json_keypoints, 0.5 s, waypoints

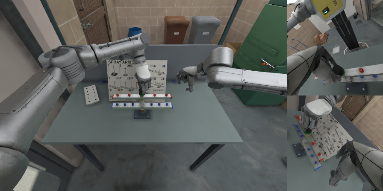R 620 -222 244, 1 0 -100, 89 46 1, 28, tips 15 20 122, 17 82 123, 6 47 80, -11 43 71. L 631 1 214, 0 -1 -100, 92 38 0, 20, tips 14 -23 134, 16 -72 136, 7 -47 80, -11 -43 71. Base. Head -1 45. Camera 138 -3 661, 71 -1 -71, -1 -100 0
{"right": {"points": [619.2, -222.3, 363.7, 598.4, -233.2, 243.5, 641.3, -211.1, 243.8], "thumb": [14.7, 19.9, 122.0], "index": [16.5, 81.8, 123.4], "middle": [6.4, 47.0, 80.3], "ring": [-10.8, 43.3, 71.2]}, "left": {"points": [631.0, 1.6, 334.4, 649.5, 8.3, 214.3, 612.2, -7.2, 214.5], "thumb": [14.0, -22.9, 134.2], "index": [16.2, -72.3, 135.9], "middle": [6.8, -46.7, 80.2], "ring": [-10.6, -43.2, 71.5]}, "base": [0.0, 0.0, 0.000], "head": [-0.012, 0.779]}

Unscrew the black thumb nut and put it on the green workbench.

{"right": {"points": [619.4, -222.2, 363.5, 598.5, -233.2, 243.4, 641.6, -211.0, 243.6], "thumb": [14.4, 19.9, 121.9], "index": [16.5, 81.5, 123.5], "middle": [6.3, 46.8, 80.0], "ring": [-10.9, 43.6, 71.8]}, "left": {"points": [631.9, 0.8, 334.2, 641.9, 6.1, 214.2, 622.4, -5.1, 214.2], "thumb": [14.5, -34.5, 132.5], "index": [17.2, -62.6, 132.6], "middle": [6.9, -46.8, 74.5], "ring": [-10.6, -43.6, 66.1]}}
